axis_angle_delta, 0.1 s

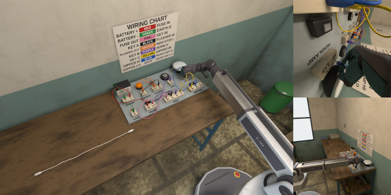R 944 13 63, 84 3 -54, -8 99 -8, 0, tips 19 37 104, 19 57 103, 7 33 74, -8 30 68, -17 31 60. Base. Camera 187 615 841, 61 -23 -76, -38 -92 -3

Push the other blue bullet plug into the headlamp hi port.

position: -0.5 0.0 0.2; rotation: 0.21 -0.98 0.05 9.6; thumb: 0.0 0.2 -0.2; index: 0.0 -0.3 -0.1; middle: 0.0 0.1 0.3; ring: -0.1 0.0 0.0; little: 0.0 0.0 0.2
